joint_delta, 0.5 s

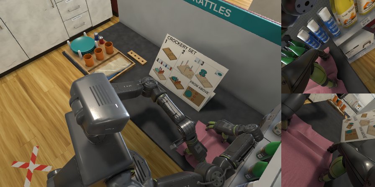R joints 76 14 -62 32 100 -92 -91, 590 -127 814, -1 1 -100, -27 96 2, 87, tips 15 -4 124, 24 97 126, 6 98 125, -10 40 66, -22 39 59. L joints 72 3 -84 91 63 -58 15, 400 -180 814, 0 -1 -100, -29 96 -1, 79, tips 15 3 124, 24 -93 126, 6 -91 125, -10 -41 61, -21 -40 55. Torso joints 325. Base. Camera 55 -279 1753, 25 51 -82, 90 -44 0

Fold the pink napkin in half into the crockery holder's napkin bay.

R499503489532484507530479t500514501i500494501m500493500r500500497l501500497 L487523504526485520505501t500499500i500497499m500497500r500500504l500500503 B500500500
